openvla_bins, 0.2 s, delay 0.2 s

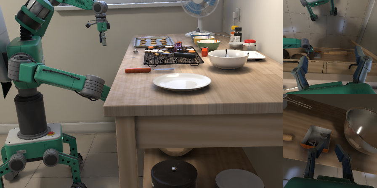R 51 165 1787, 85 50 17, 0 32 -95, 33. L -235 -306 1870, 4 95 32, -25 -30 92, 116. Base. Camera 829, -4 -95 -32

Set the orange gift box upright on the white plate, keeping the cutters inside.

135 129 128 128 128 128 73 128 128 128 128 128 128 255 128 128 128
